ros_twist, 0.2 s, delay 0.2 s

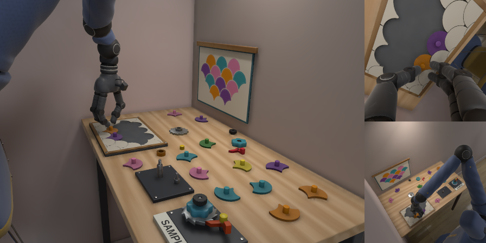R 513 134 59, -5 5 -100, -92 -39 2, 17, tips 0 -21 176, 15 20 178, -15 17 178. Base. Camera 224 -878 395, 49 81 -32, 86 -51 2

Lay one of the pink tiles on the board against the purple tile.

twist: {linear: {x: -0.006, y: -0.178, z: 0.019}, angular: {x: -0.04, y: 0.00, z: -1.27}}
gripper: {position: 0.019}
thumb: {thumb_x: 0.000, thumb_y: 0.000, thumb_z: 0.000}
index: {index_x: 0.000, index_y: 0.000, index_z: 0.000}
middle: {middle_x: 0.000, middle_y: 0.000, middle_z: 0.000}
cmd_vel: {linear: {x: 0.000, y: 0.000}, angular: {z: 0.00}}
